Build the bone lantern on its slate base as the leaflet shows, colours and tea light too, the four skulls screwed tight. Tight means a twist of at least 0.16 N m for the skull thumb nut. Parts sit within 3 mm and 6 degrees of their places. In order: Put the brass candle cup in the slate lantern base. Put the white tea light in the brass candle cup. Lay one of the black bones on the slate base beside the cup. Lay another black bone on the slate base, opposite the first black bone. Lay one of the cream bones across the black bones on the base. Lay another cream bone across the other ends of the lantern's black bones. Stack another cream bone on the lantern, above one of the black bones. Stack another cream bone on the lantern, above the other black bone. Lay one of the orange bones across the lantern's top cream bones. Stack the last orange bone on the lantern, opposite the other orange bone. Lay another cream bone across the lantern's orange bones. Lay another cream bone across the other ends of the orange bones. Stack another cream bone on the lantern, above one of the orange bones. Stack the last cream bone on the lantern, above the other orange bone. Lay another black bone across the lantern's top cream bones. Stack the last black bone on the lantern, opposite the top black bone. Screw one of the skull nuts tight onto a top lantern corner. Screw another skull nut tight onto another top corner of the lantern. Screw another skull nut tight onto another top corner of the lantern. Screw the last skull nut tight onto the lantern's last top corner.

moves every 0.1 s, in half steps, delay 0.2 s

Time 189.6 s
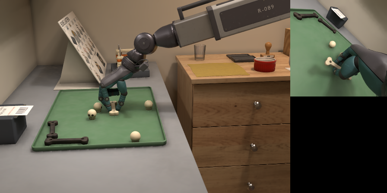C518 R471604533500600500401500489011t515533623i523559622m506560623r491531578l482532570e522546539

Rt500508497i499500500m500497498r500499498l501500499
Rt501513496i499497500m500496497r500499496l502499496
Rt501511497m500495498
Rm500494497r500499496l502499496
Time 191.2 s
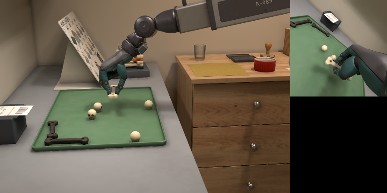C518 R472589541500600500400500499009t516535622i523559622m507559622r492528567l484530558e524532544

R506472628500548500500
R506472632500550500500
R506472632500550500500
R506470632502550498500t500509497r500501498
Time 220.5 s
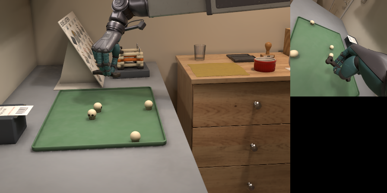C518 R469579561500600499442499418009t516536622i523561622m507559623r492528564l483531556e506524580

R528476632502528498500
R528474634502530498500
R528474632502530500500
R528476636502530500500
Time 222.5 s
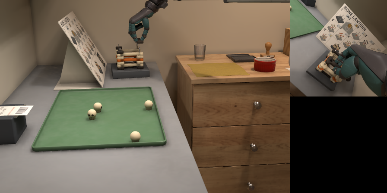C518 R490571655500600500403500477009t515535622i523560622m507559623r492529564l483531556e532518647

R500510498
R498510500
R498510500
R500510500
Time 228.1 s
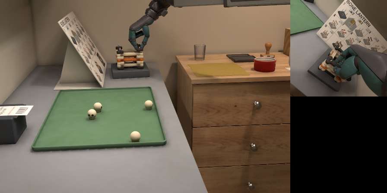C518 R490579655500600500402500479009t515536621i523561622m506559624r492528566l483531557e532525645

hold
hold
Rm500491496r500501498
hold
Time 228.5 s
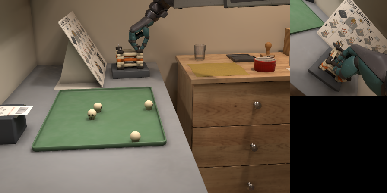C518 R490579655500600500402500479009t515536621i523561622m506559624r492528565l483531556e533526645

Rt500507498i500498500m500493497r500501499
Rt500502499i500499500m499498499r500499500
R498502500t500499500i500501500m499500500r500499501
Rm499501500
Ri500502500m500501500
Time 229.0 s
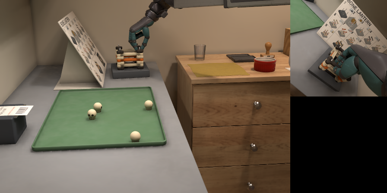C518 R490580655500600500402500479011t515535622i523562622m506560624r492528564l483531556e532526645

Rt500499500m500502500
Rt500497500i500503500m500504500
Rt500496500
Rt500496500i500502500m500504500r500500503l500500502
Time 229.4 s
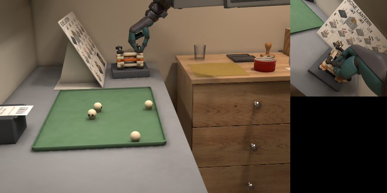C518 R490580655500600500402500479014t515534622i523564622m506562624r493528565l483531557e532526645

Ri500502500l500500508
Rm500502499r499502507l500500506
Rt500499500i500500501r499502506l499500507
Rl500500503
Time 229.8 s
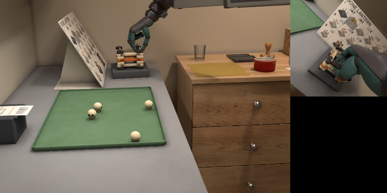C518 R490580655500600500402500479021t515530622i523566622m506566623r492528569l483531562e532526645

Rr500501503l500500506
Rr500501503l500501506
R500496500r500501503
R500474498r499501503
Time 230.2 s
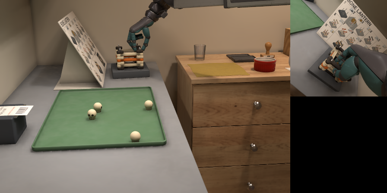C518 R490580655500600500402500479022t515529622i523566623m506567623r492530574l482531566e532526645

R500452492500498498500t500498500i500502499m501501500
R502450472500492498500t500495500i501507500m501504500
R503462448500486498500t500492500i500508500m500507500
R505482418500480496500t500494500m500506500
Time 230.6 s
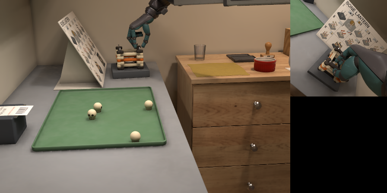C518 R490573653500600500403500478023t515529622i523566623m506567623r491531578l482532570e532519643

R506500394502474494500
R506514378502470492500
R506522372502468492500
R506528370502466494500
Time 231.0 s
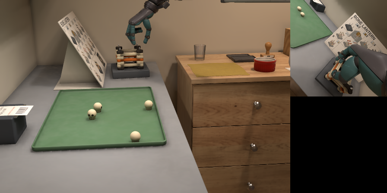C518 R491571631504600502409504460036t515522622i523574623m506574623r491531578l482532570e531517627

R508528372502466494500
R508528372504466494500
R508528370504466494500
R508528370504468494500
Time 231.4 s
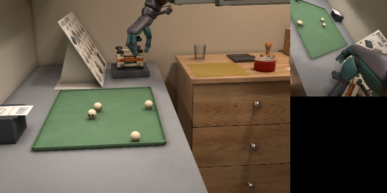C518 R493576607507600506420509441036t515522622i523574623m506574623r491531578l482532570e529521605

R506528370504468494500
R508530370504466494500
R508530368504466496500
R508528370504468496500
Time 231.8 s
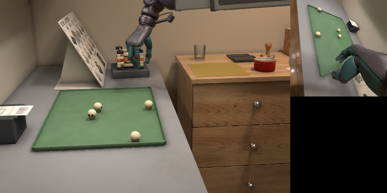C518 R495581580509599512436515424036t515522622i523574623m506574623r491531578l482532570e527525582

R508528372504468496500
R508526382502468496500
R506526396502472498500
R505526422502480498500
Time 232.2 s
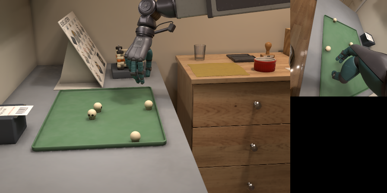C518 R497587552508598519457520412036t515522622i523574623m506574623r491531578l482532570e524528559

R503526448502488500500
R500516476500494500500
R500506492
hold
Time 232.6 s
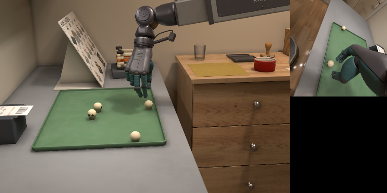C518 R498593537507597522470523408037t515522622i523574623m506574623r491531578l482532570e523532548

hold
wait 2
R498500504
hold
R500500504
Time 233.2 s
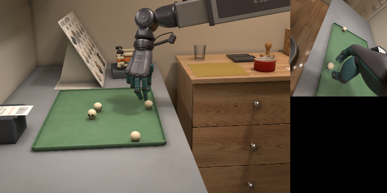C518 R498593537507597522470523407037t515522622i523574623m506574623r491531578l482532570e523532549

hold
hold
hold
R504514502
R510528500
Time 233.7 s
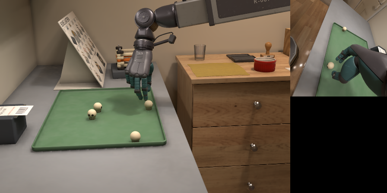C518 R498593537507597522470523407037t515522622i523574623m506574623r491531578l482532570e523532549

R510532500
R506528502
R502524502
R500520502
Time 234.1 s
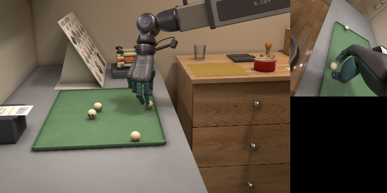C518 R500598537507597522470523407037t515522622i523574623m506574623r491531578l482532570e525537549

R498514502
hold
hold
Rt500502500i500495500m500499500
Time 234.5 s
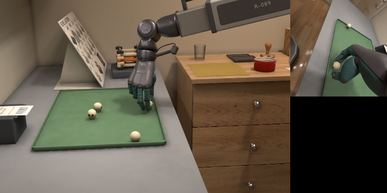C518 R500602537507597522470523407037t515522622i523574623m506574623r491531578l482532570e525540549

Rt500505500i500492500m500495500
Ri500492500
Rt500504500i500492499m500495500
Rt500504500i500492499m500495500
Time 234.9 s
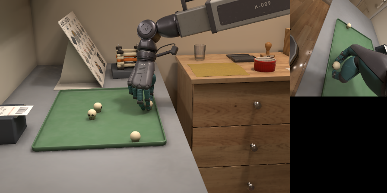C518 R500602537507597522470523407028t515526622i523567623m506570623r491531578l482532570e525540549

Rt500499500i500498500m500495500
Rm500495500
Rm500495500
R500500502m500495500
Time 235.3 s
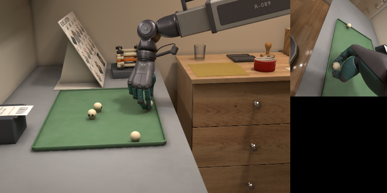C518 R500602537507597522470523407024t515525622i524564623m506564623r491531578l482532570e525540549

Rm500495500
Rt501506499i500496499m500499499r500500499
Rt501509498i500495499m500499499r501499496l501500497
Rt500507499i500497500m500500499l502499496
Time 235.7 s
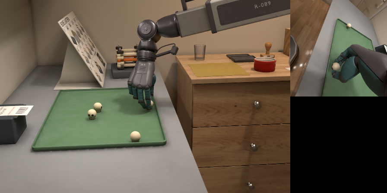C518 R500602537507597522470523407023t515524622i523563623m507561623r491531578l482532570e525540549

Rt500507499m500498499r500499496
Rt500507498i499496499m500497498r500499496l501499496
Rt501507498i499495499m499496498r500499496l501499496
Rr500499496
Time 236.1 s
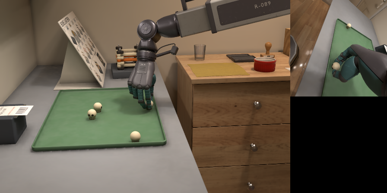C518 R500602537507597522470523407021t515526622i524563623m507562623r492530573l483531565e525540549

R500496502r500499496l501500497
R500472506m500497499r500499496
R500448516
R501442542498502500500r500500497l501501498
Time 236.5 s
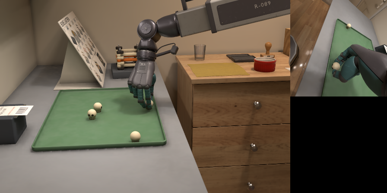C518 R500599537507597522470523407021t515526622i524563623m506562622r492529570l483530561e525538549

R501452570498504500500t501508498i499494499r500500497
R502460602500504500500t501509498m500496499r500500497l501500498
R504464624502506498500t501510497r500500496l500500498
R504464636502506498500i499494499
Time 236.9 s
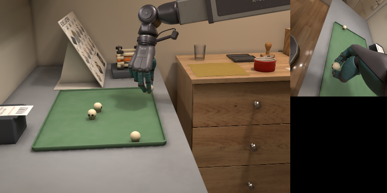C518 R500588554507598521467522408021t515526622i524562623m506562622r492529567l483531559e526529560

R504464636500506500500t501511497
R502464638500508500500r499500498
R502466636502508500500
R504466638502506498500
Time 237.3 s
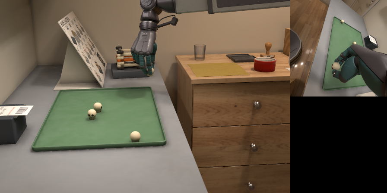C518 R501581578508598519463521409020t514526622i524562623m506562623r492529565l483531557e526523584

R504466636502506498500
R502464638502506500500
R504464636502506500500
R504464636502508498500
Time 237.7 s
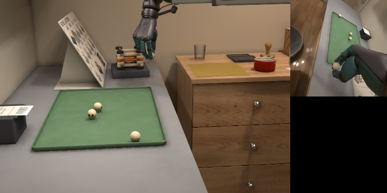C518 R502573607509598519459521411020t514526622i524562623m506562623r492528565l483531557e526517609

R504466636502508498500
R502468638502506500500
R502472634502506500500
R504478626502506500500
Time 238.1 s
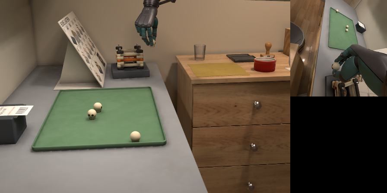C518 R503565640510598519454521414020t514526622i524562623m506562623r492528565l483531557e526510635

R502482616502506500500
R502488590
R501492564502504500500
R501496532
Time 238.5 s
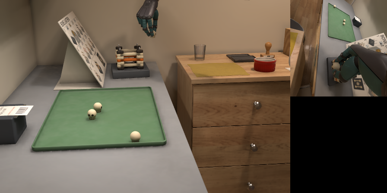C518 R504562660511598518451521415020t514526622i524562623m506562623r492528565l483531557e525507657

Rt502507499i499495499m500498499
R498500500r500501499l501500501
hold
Rt501508498i499496499l501500502
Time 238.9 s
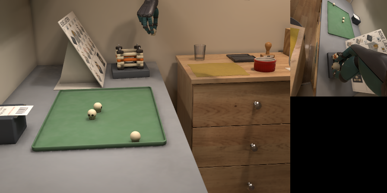C518 R504562664511598519450522416021t515526622i524562623m506562622r492529565l483531557e525506661

hold
R498500498
R498500496
hold
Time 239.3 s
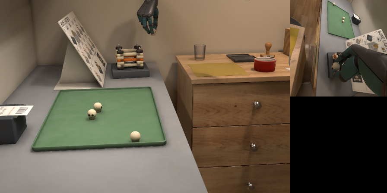C518 R504562664511598519450522416021t515526622i523562623m506562622r492529565l483531558e525506661

hold
hold
B504502500
B514507500
B528514500
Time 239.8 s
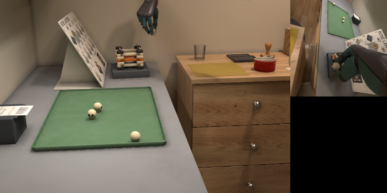C518 R504562664511598519450522416021t515526622i523562623m506562622r492529565l483531558e525506660

B539520500
B546524500
B546524500
B542522500
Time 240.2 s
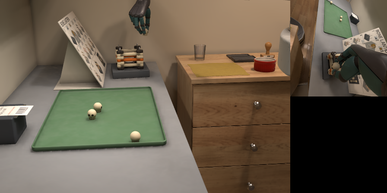C518 R486562663511598519450522416021t515526622i523562623m506562622r492529565l483531558e507506659

B533517500
B519510500
hold
Rt500508498r500500499
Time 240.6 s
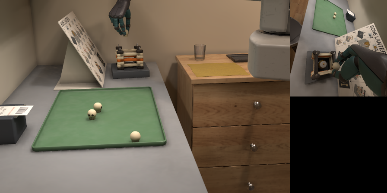C518 R471562661511597519450522416021t515526622i523562623m506562622r492529565l483531558e492506657

hold
hold
hold
hold
